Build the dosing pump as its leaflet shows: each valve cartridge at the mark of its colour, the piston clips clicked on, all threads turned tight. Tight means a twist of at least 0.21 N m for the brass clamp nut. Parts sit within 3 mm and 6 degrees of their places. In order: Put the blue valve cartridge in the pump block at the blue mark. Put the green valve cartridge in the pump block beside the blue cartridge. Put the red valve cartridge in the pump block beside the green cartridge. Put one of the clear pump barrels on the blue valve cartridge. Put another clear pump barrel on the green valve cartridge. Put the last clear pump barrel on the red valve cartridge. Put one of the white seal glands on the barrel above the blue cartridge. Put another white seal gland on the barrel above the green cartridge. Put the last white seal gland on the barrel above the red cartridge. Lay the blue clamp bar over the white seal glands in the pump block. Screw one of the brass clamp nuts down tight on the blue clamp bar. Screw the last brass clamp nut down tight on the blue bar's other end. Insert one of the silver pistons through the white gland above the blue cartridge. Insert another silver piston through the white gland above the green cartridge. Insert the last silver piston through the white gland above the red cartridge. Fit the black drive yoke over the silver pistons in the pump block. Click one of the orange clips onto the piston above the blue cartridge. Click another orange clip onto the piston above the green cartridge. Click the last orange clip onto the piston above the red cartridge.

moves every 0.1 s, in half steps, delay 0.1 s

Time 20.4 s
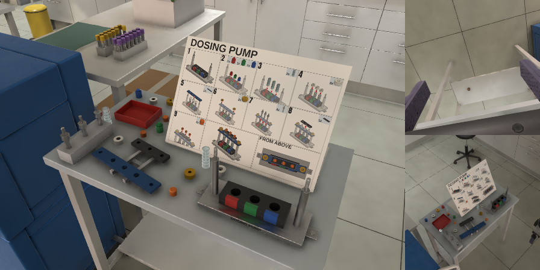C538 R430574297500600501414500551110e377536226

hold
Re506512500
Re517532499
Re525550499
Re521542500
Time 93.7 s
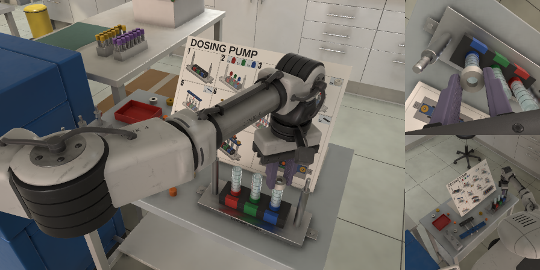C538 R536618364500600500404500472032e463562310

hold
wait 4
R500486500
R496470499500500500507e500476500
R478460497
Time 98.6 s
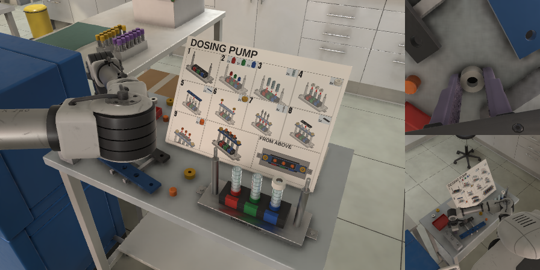C538 R437644433500600500414500449026e468572349

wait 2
R500488500
R503472497
R519460485
R537458474
R554454460e502470440
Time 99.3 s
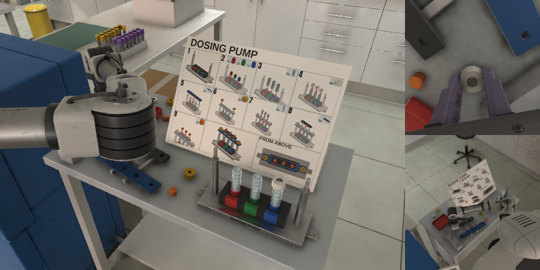C538 R439640432500600500414500449026e469570347

R567448452e500464431
R573444445e494464423
R575444441e491470426
R575444441e489474428
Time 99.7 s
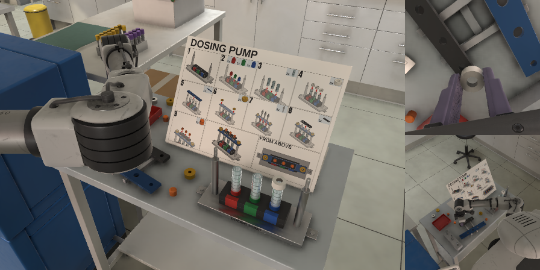C538 R453628421500600500414500449026e468563330

R577444440e486474431
R576450438e484476436
R578448438e482476442
R578452438e482478449
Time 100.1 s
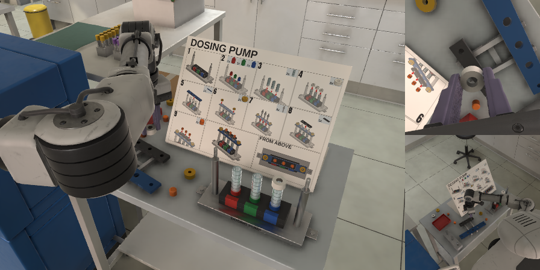C538 R467618410500600500414500448026e465559319

R580456439e483482455
R582458437e483484459
R583462435e485488468
R585468436e486490471
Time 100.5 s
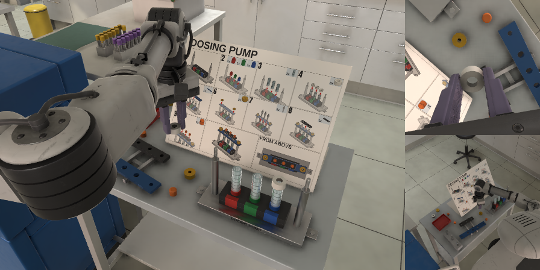C538 R486607395500600500414500448026e461554307

R586474437e490492478
R588480437e492492485
R590488438e498500493
R590498440e502506501
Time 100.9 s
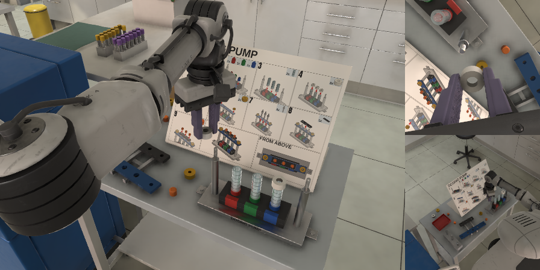C538 R504602382500600501414500448026e459553304

R589506444e505506506
R578512451498502499500e507508511
R564518461e509510513
R543524476500500500500e504512508
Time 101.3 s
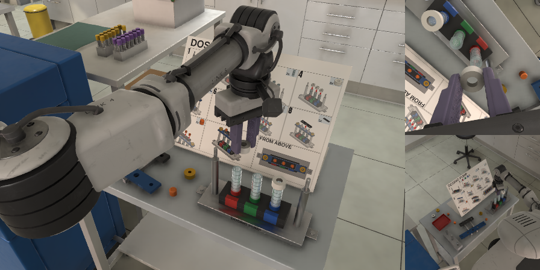C538 R519603372500600500414500449026e460554305

R524526489
R509518497
hold
hold
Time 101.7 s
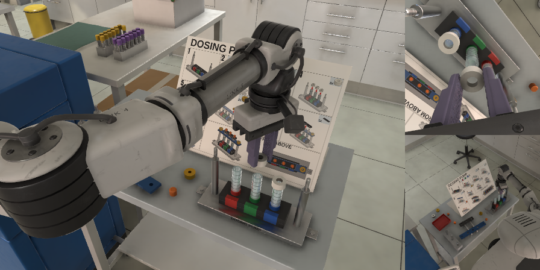C538 R526607369500600501414500449026e461557306

hold
R499512504486500491500
R498524508474500484500
R495530509467500479500
